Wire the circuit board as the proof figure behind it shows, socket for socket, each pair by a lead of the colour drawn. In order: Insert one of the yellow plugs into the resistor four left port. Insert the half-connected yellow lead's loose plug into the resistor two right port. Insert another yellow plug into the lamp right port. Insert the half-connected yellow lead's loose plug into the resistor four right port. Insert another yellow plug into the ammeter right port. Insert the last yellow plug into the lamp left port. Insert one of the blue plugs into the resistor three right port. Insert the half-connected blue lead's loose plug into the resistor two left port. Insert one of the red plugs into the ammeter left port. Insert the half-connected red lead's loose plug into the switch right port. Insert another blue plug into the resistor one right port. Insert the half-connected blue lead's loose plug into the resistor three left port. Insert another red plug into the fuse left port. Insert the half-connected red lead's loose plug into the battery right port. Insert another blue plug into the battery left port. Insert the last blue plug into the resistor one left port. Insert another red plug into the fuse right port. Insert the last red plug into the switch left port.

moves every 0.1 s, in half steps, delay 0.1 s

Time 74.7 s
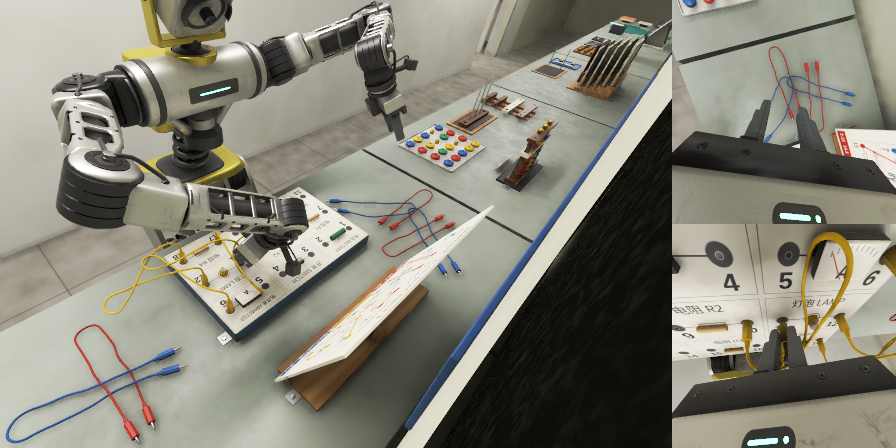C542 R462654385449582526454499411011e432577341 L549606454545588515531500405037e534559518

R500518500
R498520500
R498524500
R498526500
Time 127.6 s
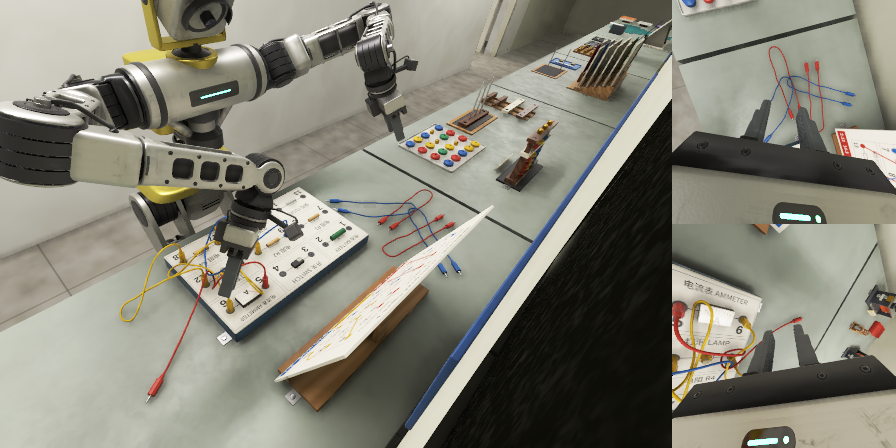C542 R463634345478582447498445416028e419561339 L549606454545588515531500405037e533559518

R466508459480542459500
R465508461480542459500
R465512465482544459500
R467514469482544459504
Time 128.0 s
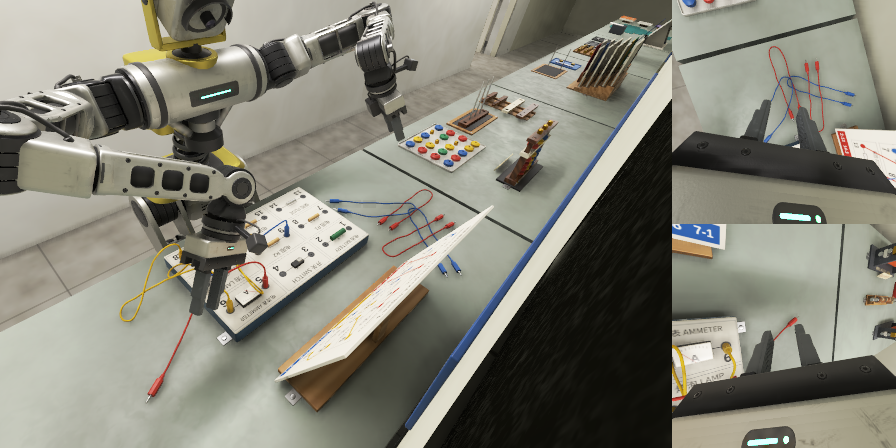C542 R456636336485579440456441433031e408563336 L549606454545588515531500405037e533559518

R467516471482544459500
R467518473482542459500
R469520475482542459500
R471522479482544457503
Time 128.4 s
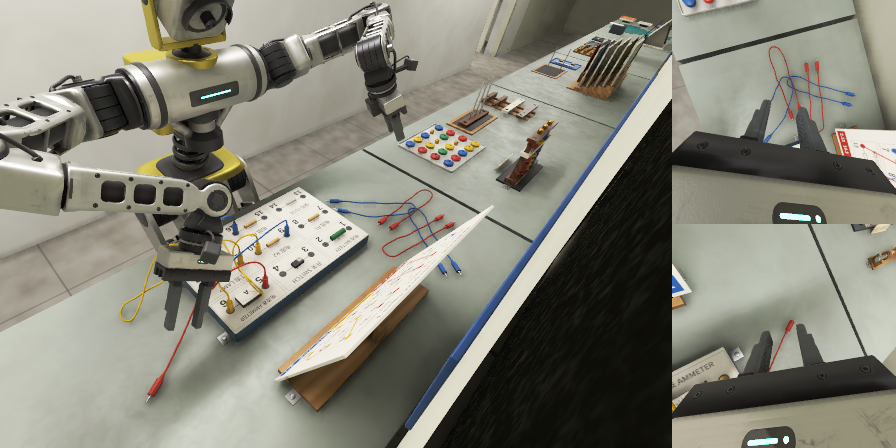C542 R449639329488575435422452460035e398568333 L549606454545588515531500405037e533559518

R471526481484544457500e480526497
R471530483484544459500
R475534485485544461500
R478540487487540464500
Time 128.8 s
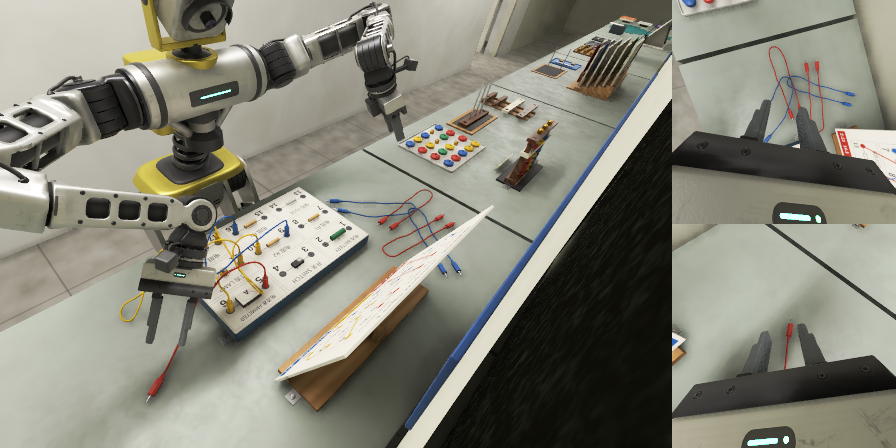C542 R442645325488569429403477494038e393574332 L549606454545588515531500405037e533559518

R482544487489532472500
R486544489493524480500
R492532492496514490500
R498518496
